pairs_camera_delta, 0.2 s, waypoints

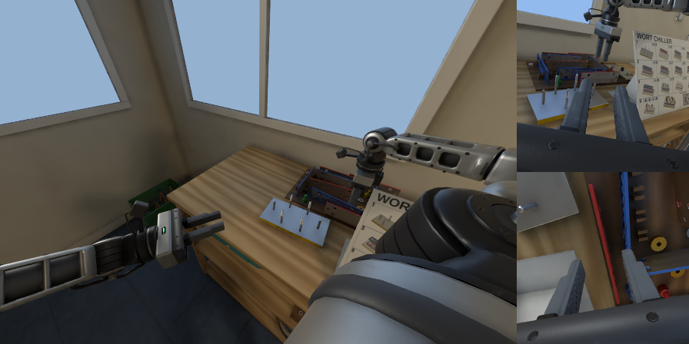R 324 84 582, 0 81 59, 56 -49 67, 42. L -96 115 401, 92 -23 32, 39 55 -74, 25. Base. Camera 1328, 0 -81 -59

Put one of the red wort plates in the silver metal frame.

R: position x=+5 y=+10 z=+5 rotation rx=-0.5 ry=+0.4 rz=+0.3 grip=-19 | base forward=+0 left=+0 turn_left=+0.0
